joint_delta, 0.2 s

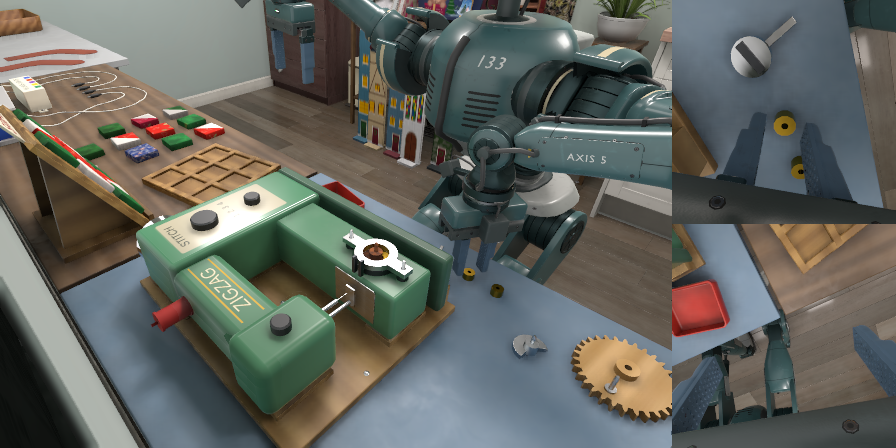R joints 145 54 -113 114 -53 98 -123, 347 -230 236, 0 0 -100, 0 -100 0, 110. L joints 121 65 -122 143 95 -78 144, 281 225 28, 0 0 -100, -94 35 0, 30. Torso joints 255. Base. Camera 723 543 471, -42 -69 -58, -85 53 -1

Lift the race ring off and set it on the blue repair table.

L539506557488582450288539 B500500500
